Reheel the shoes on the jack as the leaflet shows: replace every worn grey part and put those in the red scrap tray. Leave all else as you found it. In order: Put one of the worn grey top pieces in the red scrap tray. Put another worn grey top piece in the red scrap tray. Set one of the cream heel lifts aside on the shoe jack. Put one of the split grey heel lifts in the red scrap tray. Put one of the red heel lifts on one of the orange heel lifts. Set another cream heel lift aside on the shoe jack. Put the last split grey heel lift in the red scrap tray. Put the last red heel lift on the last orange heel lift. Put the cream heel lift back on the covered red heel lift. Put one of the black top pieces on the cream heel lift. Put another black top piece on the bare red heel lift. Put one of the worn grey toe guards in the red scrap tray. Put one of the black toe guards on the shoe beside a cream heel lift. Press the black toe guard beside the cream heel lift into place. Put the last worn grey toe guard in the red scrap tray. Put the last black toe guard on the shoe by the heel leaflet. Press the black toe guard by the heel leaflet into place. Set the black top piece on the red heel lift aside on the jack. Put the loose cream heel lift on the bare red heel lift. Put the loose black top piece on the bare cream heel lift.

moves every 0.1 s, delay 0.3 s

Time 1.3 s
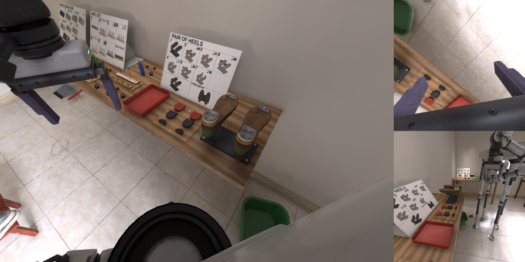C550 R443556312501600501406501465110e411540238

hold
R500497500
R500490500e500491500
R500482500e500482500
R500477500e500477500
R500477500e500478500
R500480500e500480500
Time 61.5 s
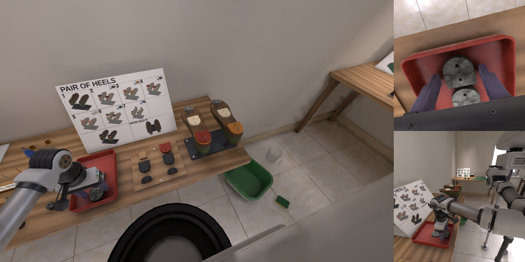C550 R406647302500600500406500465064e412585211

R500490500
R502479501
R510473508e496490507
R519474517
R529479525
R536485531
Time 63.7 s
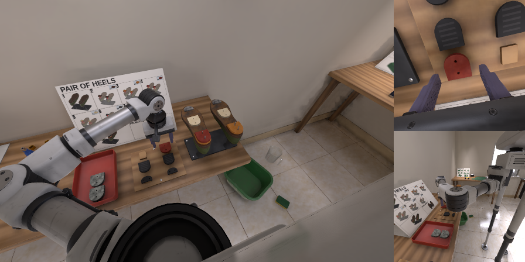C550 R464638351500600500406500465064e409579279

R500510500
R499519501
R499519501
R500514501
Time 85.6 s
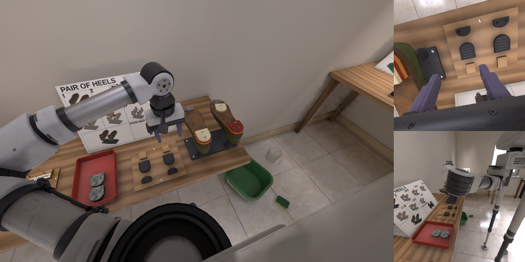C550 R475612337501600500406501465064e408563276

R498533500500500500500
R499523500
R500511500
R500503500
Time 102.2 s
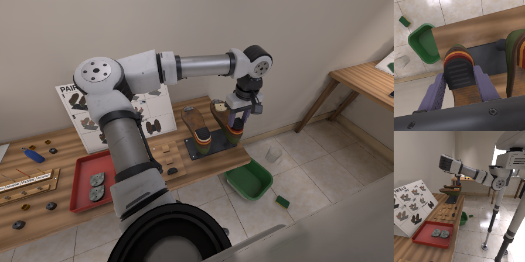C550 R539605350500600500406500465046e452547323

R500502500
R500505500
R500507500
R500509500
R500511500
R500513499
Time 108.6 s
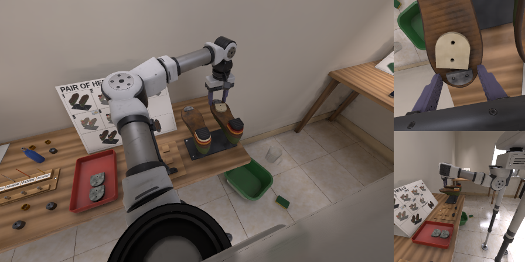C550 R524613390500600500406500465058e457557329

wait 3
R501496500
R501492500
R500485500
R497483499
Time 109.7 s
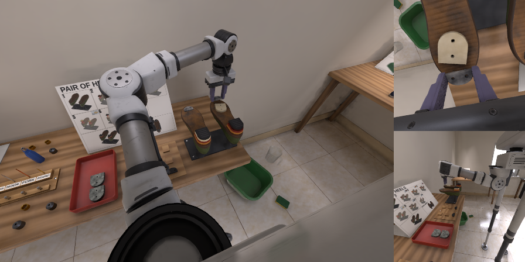C550 R523607390500600500406500465041e457555329

R452498478
R452501477
R453503477
R453505478
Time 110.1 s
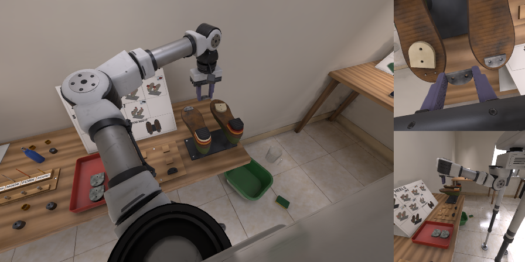C550 R507602382500600501406500465041e444551320

R453506478
R452507478
R452508478
R453509478
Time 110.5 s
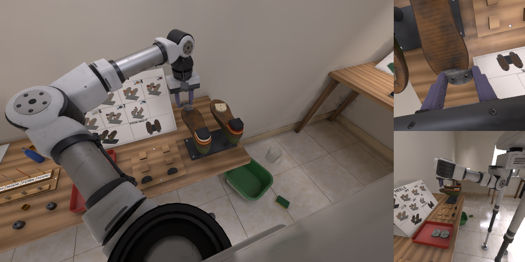C550 R486603373500600501406500465041e428552306

R454509478
R454510478
R453511478
R453512478
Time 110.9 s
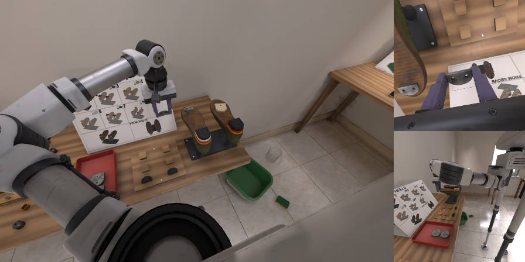C550 R468606365500600500406500465041e416555290

R454513479
R455513479499500500500
R455514479
R455516479
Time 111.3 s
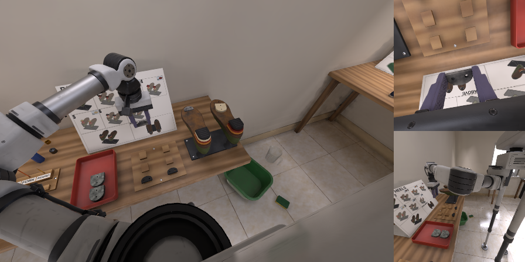C550 R445612354500600501406500465041e408559273

R455517479
R455518479
R456520479
R457523480
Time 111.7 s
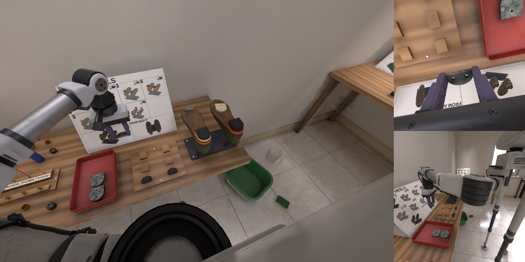C550 R425618345500600500406500465041e405564259

R460527481
R463530483
R471532487
R482533491
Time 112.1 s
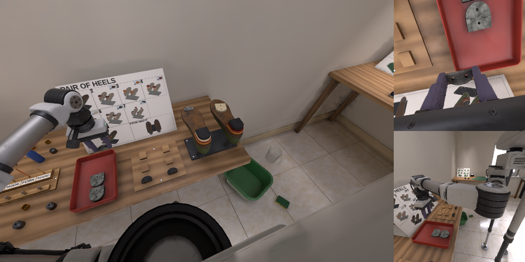C549 R406628336500600500406500465041e404569247

R491531496
R497527499
R500520500
R501512500
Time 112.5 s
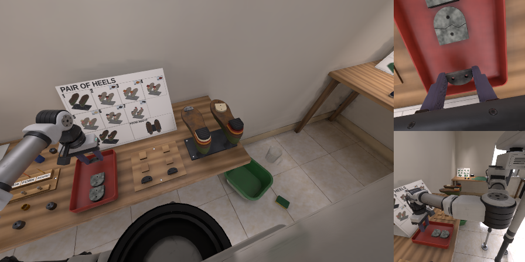C550 R395642331500600500406500465041e404576241

R501505500
hold
R500500500
hold
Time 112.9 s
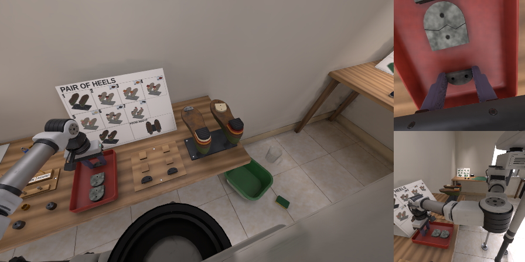C550 R395649331500600500406500465041e404580242

R500500500500500500517
hold
hold
hold
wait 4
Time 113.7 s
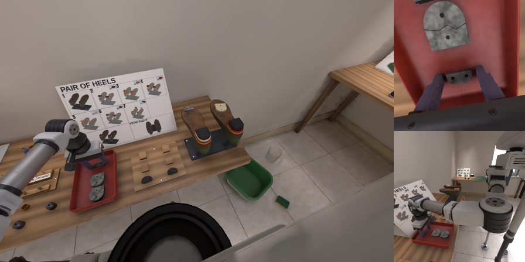C550 R395650331500600500406500465054e404580242

R500490500
R502478500
R510471497
R521470493
R534473489
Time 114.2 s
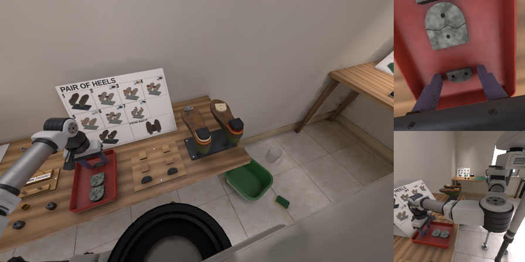C550 R395647331500600500406500465058e404580241

R542477486
R547482484
R549486483
R551490483
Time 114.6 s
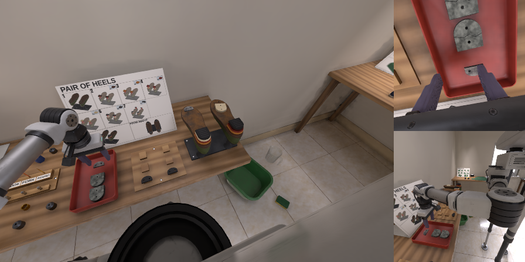C550 R406634328500600500406500465058e404573238

R551494484
R551499484
R550505484
R545514485
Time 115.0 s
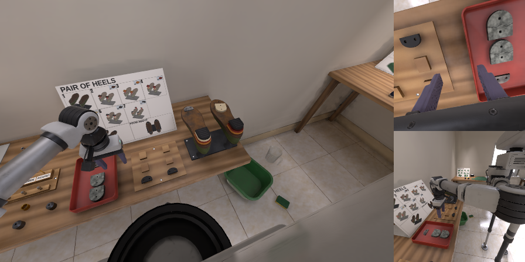C550 R427629320499600500406499465058e405568233

R537521488500500499500
R524522493
R511520497e498514503
R504512499
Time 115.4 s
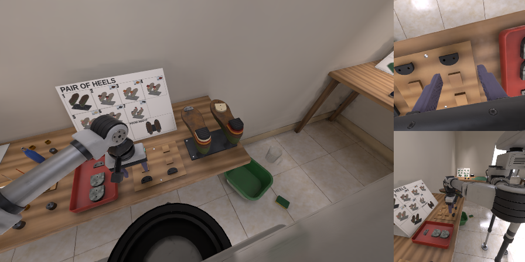C549 R447632314499600500406499465058e405568234

hold
R500500500
hold
R499501500
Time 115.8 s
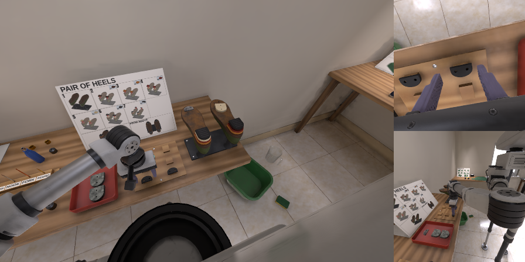C550 R452639312500600500406500465058e404573236

R498508501
R496515502
R497517502
R499515501
R501509500
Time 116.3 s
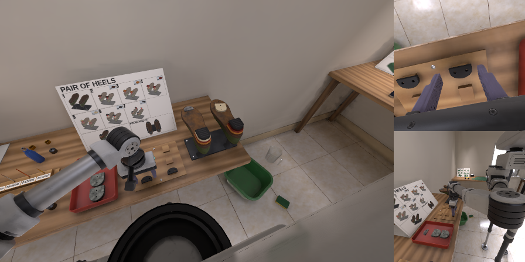C549 R451641313500600500406500465058e404573236

hold
hold
hold
R500500500500500500472
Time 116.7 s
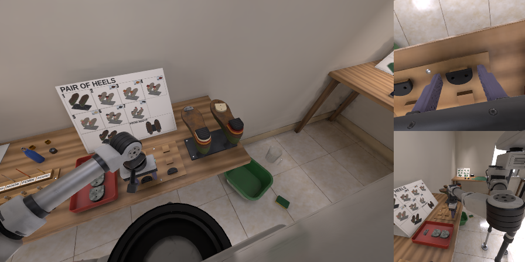C550 R451647313500600500406500465058e404576236

hold
hold
hold
hold
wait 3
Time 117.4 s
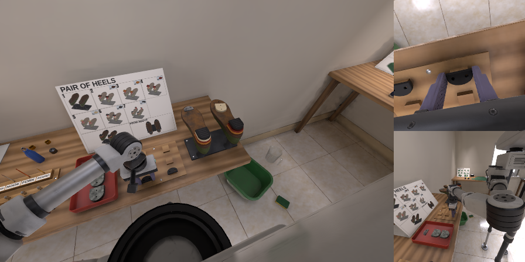C550 R451647313500600500406500465041e404576236

R500491500
R500481500
R501470501
R502462503
R506456508
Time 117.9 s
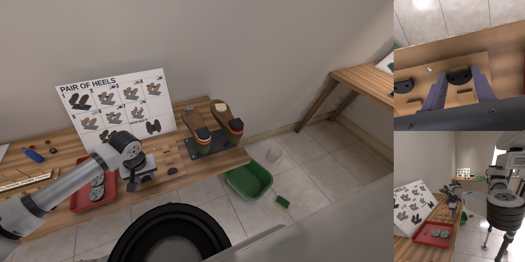C550 R451644313500600500406500465039e404575236

R511453512
R517454518
R521458523
R525464528
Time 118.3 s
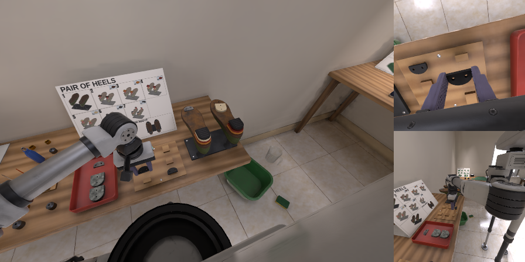C549 R453627315500600500406500465039e404567238

R528469531
R531474534
R532478535
R533482537
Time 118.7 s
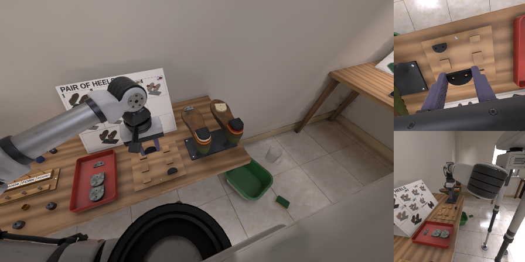C549 R463609326500600500406500465039e406556252

R535486538
R536490538
R535493538
R535496539501500500500
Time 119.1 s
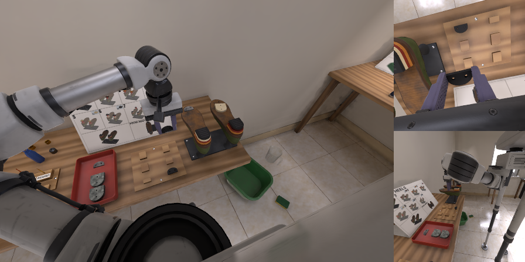C549 R477600341500600499406500465039e412548275

R536498539
R536500539
R535502539
R535505539
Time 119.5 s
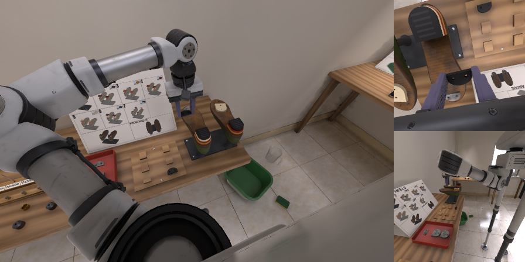C550 R493597357500600499406500465039e423545296

R535507539
R535510539
R534514537
R529519531
